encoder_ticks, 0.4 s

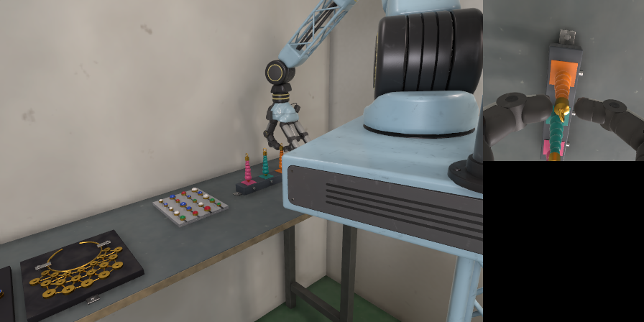R joints 72 54 47 108 -56 44 -163, 569 -384 115, 1 0 -100, -98 18 -1, 20, tips 0 -23 158, 30 125 157, 0 21 160, -30 122 160. Torso joints 610. Base. Camera -55 582 457, 62 -72 -31, -77 -63 -7
2865,2661,2580,3273,1409,2553,199,20,0,-23,158,30,125,157,0,21,160,-30,122,160,610,0,0,2048

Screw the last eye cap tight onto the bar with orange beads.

2858,2661,2576,3266,1417,2562,213,16,0,-19,158,30,124,157,0,17,160,-30,125,156,610,0,0,2048
